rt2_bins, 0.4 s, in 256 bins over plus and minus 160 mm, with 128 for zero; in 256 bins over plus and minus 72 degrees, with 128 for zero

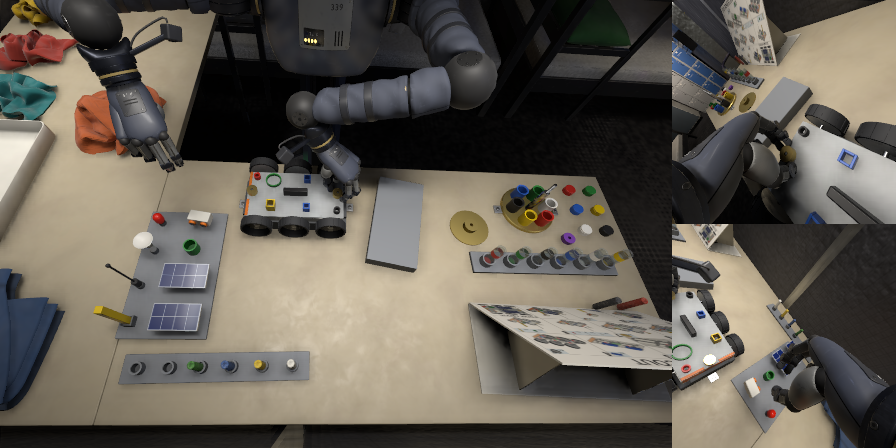R 481 -291 243, -1 0 -100, 91 42 0, 25, tips 15 27 124, 24 67 125, 6 67 125, -10 40 66, -21 39 59. L 448 42 78, 0 -1 -100, -51 -86 0, 25, tips 15 -26 124, 24 -66 126, 6 -66 125, -10 -40 66, -21 -39 59. Base. Camera 883 -7 744, -46 6 -89, 1 100 6

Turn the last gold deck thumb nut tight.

0 128 128 128 128 128 128 189 128 128 128 128 128 128 128 128 128 128 128 128 128 128 128 128 128 128 128 128 135 239 129 122 126 127 132 127 128 131 127 128 128 126 128 127 126 128 128 128
